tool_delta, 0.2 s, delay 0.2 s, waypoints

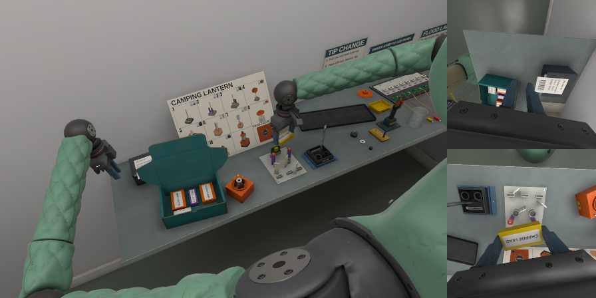R 166 771 827, 1 100 0, -80 1 -60, 77. L -463 724 648, 17 98 4, -22 0 97, 20. Base. Camera 1805, -7 70 71, 99 10 0

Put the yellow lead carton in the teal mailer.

R520623499500500528498 L499500500 B500500500
